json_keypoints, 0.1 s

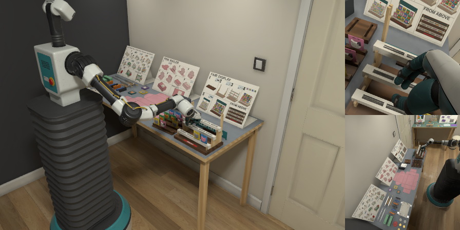R 475 -499 931, 10 34 -94, 99 -11 7, 14, tips 15 32 124, 23 61 125, 7 61 125, -10 40 66, -22 39 60. Base. Camera -750 -1426 1798, 67 58 -47, 66 -76 0
{"arm": {"points": [462.9, -539.8, 1043.6, 458.3, -497.6, 930.1, 492.3, -501.2, 932.5], "thumb": [15.3, 32.2, 124.4], "index": [23.5, 61.4, 125.2], "middle": [6.7, 61.5, 125.3], "ring": [-10.0, 39.9, 65.6], "little": [-21.6, 39.1, 59.6]}, "base": [0.0, 0.0, 0.000]}

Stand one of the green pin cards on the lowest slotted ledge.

{"arm": {"points": [474.8, -480.1, 1038.8, 468.5, -437.2, 925.7, 502.5, -440.0, 927.8], "thumb": [15.3, 32.3, 124.4], "index": [23.5, 61.9, 125.5], "middle": [6.8, 61.9, 125.4], "ring": [-10.0, 39.8, 65.6], "little": [-21.2, 39.2, 59.0]}}
